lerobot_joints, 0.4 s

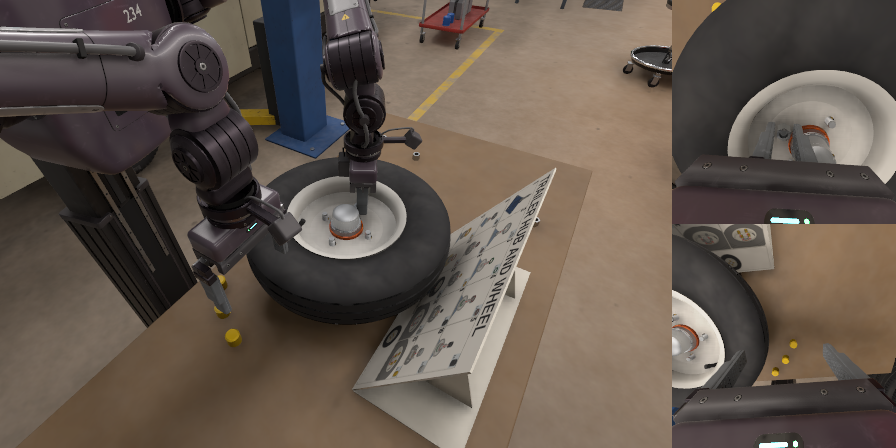R joints 129 44 -125 124 -69 19 0, 396 -179 249, -1 1 -100, -25 -97 -1, 110. L joints 109 24 -123 100 -62 13 0, 475 101 158, -1 -1 -100, 27 -96 0, 25. Torso joints 785. Base. Camera 624 -442 664, -25 66 -71, 95 32 -4
{"right_j1.pos": 128.5, "right_j2.pos": 43.9, "right_j3.pos": -124.8, "right_j4.pos": 124.5, "right_j5.pos": -69.3, "right_j6.pos": 19.2, "right_j7.pos": 0.1, "right_grip.pos": 100, "left_j1.pos": 108.9, "left_j2.pos": 23.5, "left_j3.pos": -123.0, "left_j4.pos": 99.8, "left_j5.pos": -62.0, "left_j6.pos": 13.0, "left_j7.pos": 0.5, "left_grip.pos": 23, "t1.pos": 784.6, "forward.pos": 0.0, "left.pos": 0.0, "turn_left.pos": 0.0}

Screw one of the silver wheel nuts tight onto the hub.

{"right_j1.pos": 128.6, "right_j2.pos": 43.9, "right_j3.pos": -124.8, "right_j4.pos": 124.5, "right_j5.pos": -69.4, "right_j6.pos": 19.3, "right_j7.pos": 0.1, "right_grip.pos": 100, "left_j1.pos": 107.0, "left_j2.pos": 25.2, "left_j3.pos": -120.3, "left_j4.pos": 100.1, "left_j5.pos": -64.5, "left_j6.pos": 11.4, "left_j7.pos": 22.6, "left_grip.pos": 23, "t1.pos": 783.9, "forward.pos": 0.0, "left.pos": 0.0, "turn_left.pos": 0.0}
